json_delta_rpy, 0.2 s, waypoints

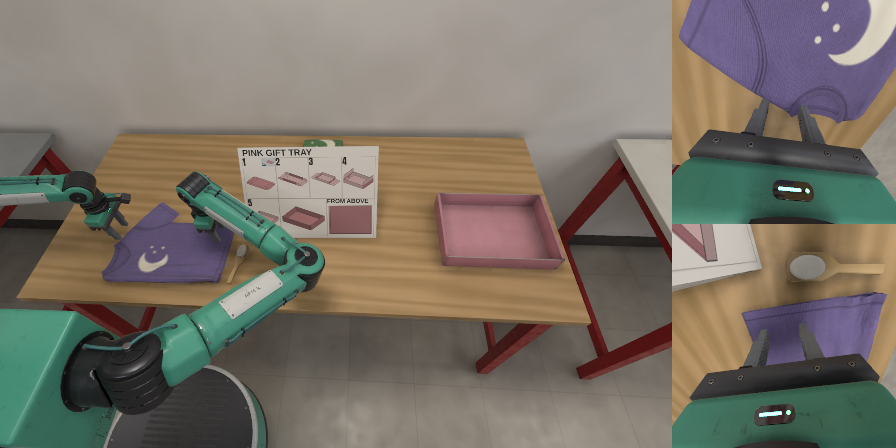R 553 -199 860, 0 -1 -100, -100 1 0, 44. L 552 128 863, 1 1 -100, -100 0 -1, 44. Base. Camera -57 -642 1777, 58 6 -81, 5 -100 -4

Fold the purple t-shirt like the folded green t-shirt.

{"right": {"position": {"x": 0.0, "y": 0.0, "z": -15.0}, "rotation": {"roll": 0.1, "pitch": -0.8, "yaw": 0.0}}, "left": {"position": {"x": 0.0, "y": 0.0, "z": -15.0}, "rotation": {"roll": -0.2, "pitch": -0.8, "yaw": 0.0}}, "base": {"forward": 0.1, "left": -0.2, "turn_left": 0.0}}
